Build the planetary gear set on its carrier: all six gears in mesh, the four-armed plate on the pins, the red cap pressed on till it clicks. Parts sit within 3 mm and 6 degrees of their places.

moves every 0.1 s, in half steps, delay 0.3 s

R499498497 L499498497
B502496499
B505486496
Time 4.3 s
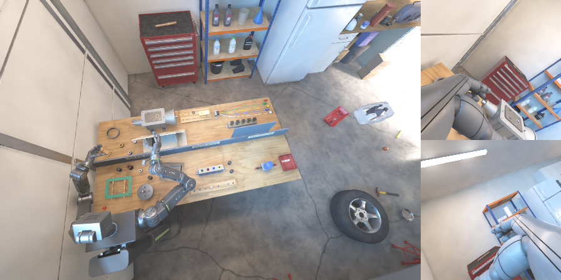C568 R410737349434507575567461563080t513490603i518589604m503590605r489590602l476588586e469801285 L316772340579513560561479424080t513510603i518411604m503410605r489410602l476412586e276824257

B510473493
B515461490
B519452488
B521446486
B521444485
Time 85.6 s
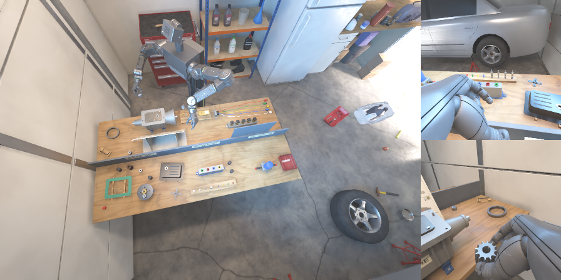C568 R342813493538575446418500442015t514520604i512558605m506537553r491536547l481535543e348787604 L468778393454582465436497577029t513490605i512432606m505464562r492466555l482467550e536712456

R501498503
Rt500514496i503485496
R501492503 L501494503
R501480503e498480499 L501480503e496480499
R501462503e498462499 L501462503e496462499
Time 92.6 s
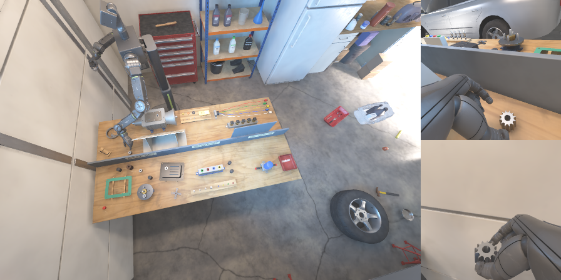C568 R232798552510575435401500485015t515520604i512558605m506537553r491536547l481535543e286769652 L324844368475586455413500549029t513490605i512432606m505464562r492466555l482467550e373773434

hold
L502508494
L503524484
L503538471500498500500
L502546467
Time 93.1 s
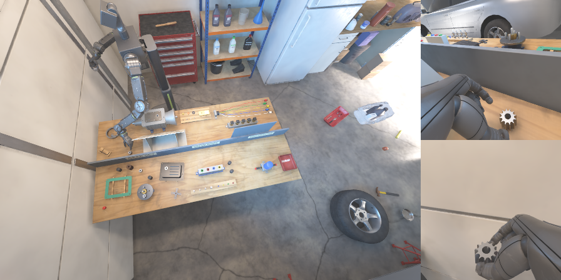C568 R232798552510575435401500485015t513520604i512557605m506537553r491536547l481535543e286769652 L324845368475586455412500548029t513490605i512432606m505464562r492466555l482467550e372774434

L501546469
L501542477
L502534486t500495500i500505500
L504528495
L502522501t500495500i500505500
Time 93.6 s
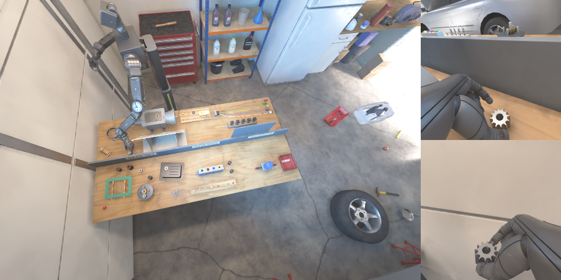C568 R232798552510575435401500485015t513520604i512557605m506537553r491536547l481535543e286769652 L324853362476586455412500547029t513490605i512432606m505464562r492466555l482467550e364778436

Lt500496500i500507500
Lt500496500i500507500
L502500501t500496500i500507500
Lt500496500i501507500
Lt500498500i501505499
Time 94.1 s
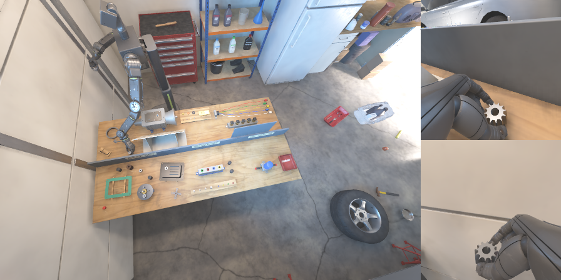C568 R232798552510575435401500485015t513520604i512557605m506537553r491536547l481535543e286769652 L324858361476586455412500547020t513484605i512439606m506464562r492466555l482467550e358781439

Lt500492498i501510497m500500498r500500499l500500499
Lt501486496i502515495m500500497r500500497l500500498
Lt501486497i502513496l501500498
Lt501491498i501507498m500500497l501500498
Lt501493499i501505499m500500497r499500498l501500498
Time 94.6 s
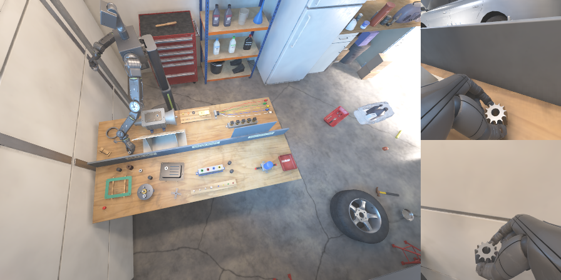C568 R232798552510575435401500485015t513520604i512557605m506537553r491536547l481535543e286769652 L324859361476586455412500547016t513483605i513444605m506464562r492466554l482467549e357781439

Lr499500498l500500498
L501494503i501507498m500500497r500500498l500500498
L502470501t500494499r500499498
L501446504500502500500
L494434519500512500500
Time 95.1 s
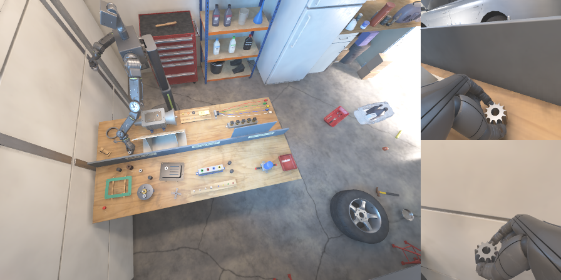C568 R232798552510575435401500485015t513520604i512557605m506537553r491536547l481535543e286769652 L324859361476586455412500547016t513482604i513443606m506464557r491466551l482467546e357781439

L483436543500526500500t501491499i501508499m500499499r500499499l500499499e579458474
L472442563500536500500t502490498i501509498
L466448575500544500500t502488498i501511498m500499498r500499498l500499499
L462454582502548501500t501487497i501513496l500499499
L461458586502548501500t501486497i502514496l500499499
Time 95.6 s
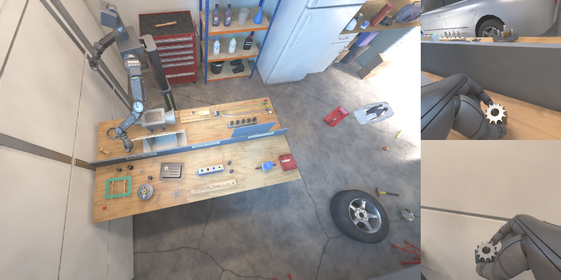C568 R232798552510575435401500485015t513520604i512557605m506537553r491536547l481535543e286769652 L322848365472586457416500554016t513482604i513443605m506463555r492465549l482466545e367777436

L459460586502548501500i503515495m500500499l500499499
L459462586502548501500t501485497
L459464586500550500500t501486497i502514496
L458464588500550500500
L458466588502550501500e514462488
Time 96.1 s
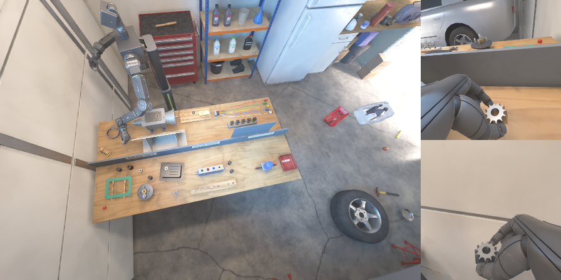C568 R232798552510575435401500485015t513520604i512557605m506537553r491536547l481535543e286769652 L314839382460586468438500578015t513482604i513444605m506462553r492464547l482465543e380767432

L458468588502548501500e510464488
L457468585501548503500
L456468587499548502500
L456470587500550500500
L456470587500550500500
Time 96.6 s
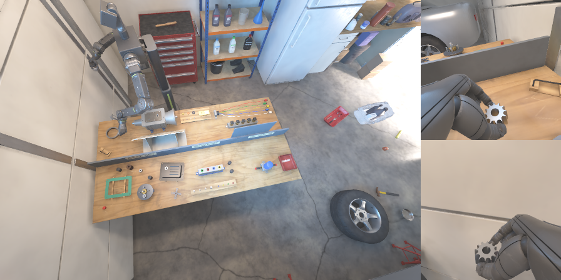C568 R232798552510575435401500485015t513520604i512557605m506537553r491536547l481535543e286769652 L305833400452586484469500595016t513482604i513444605m506462553r492464547l482465543e384759429

L457470585502548501500
L457470585501548503500
L456472587501548503500
L456472587500548500500
L456474587500548500500
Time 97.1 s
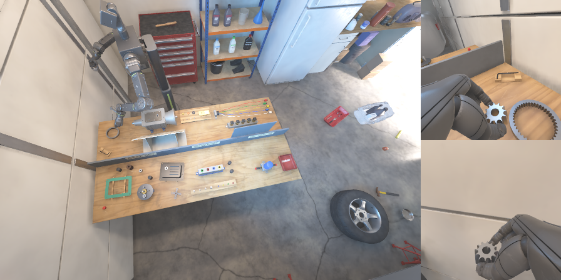C568 R232798552510575435401500485015t513520604i512557605m506537553r491536547l481535543e286769652 L296827418449586501503500600015t513482604i513444605m506462553r492464547l482465543e385756428

L455474586500548500500
L455474586502548501500
L455472586502548501500e478512497
L456474587502548501500e473516498
L456474587499548502500e469518499
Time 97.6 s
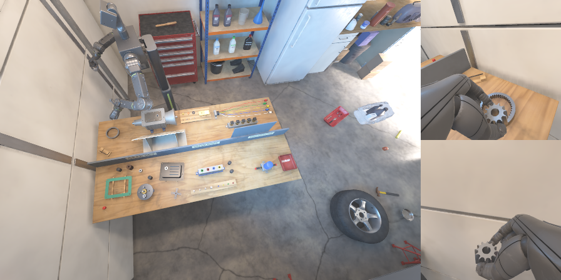C568 R232798552510575435401500485015t513520604i512557605m506537553r491536547l481535543e286769652 L286821437453586518536500593016t513482604i513444605m506462553r492464547l482465543e383758428

L455474586499548502500
L455474586499548502500
L455474586502548501500
L455476586502548501500
L455476586502548501500
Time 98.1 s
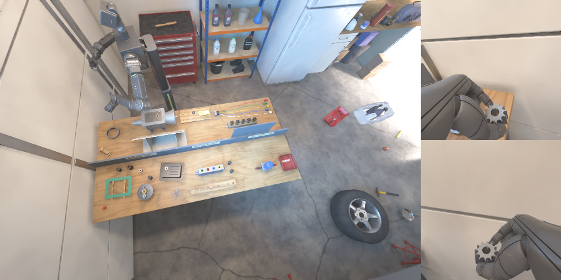C568 R232798552510575435401500485015t513520604i512557605m506537553r491536547l481535543e286769652 L277816455462586533566500575015t513482604i513444605m506462553r492464547l482465543e378762428

L457476585500546500500
L462478574500540500500
L469482561500534500500
L481488540502522501500
hold
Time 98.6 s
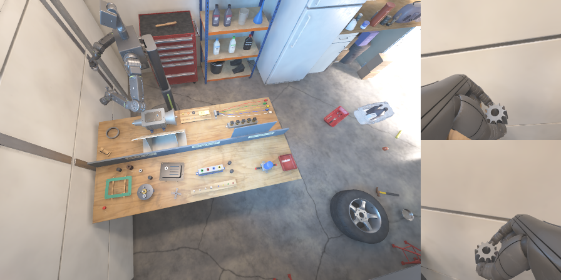C568 R232798553510575435401500485015t513520604i512557605m506537553r491536547l481535543e286769652 L268812473475586544587500549016t513482604i513444605m506462553r492464547l482465543e367767429

hold
L502498501
hold
hold
hold
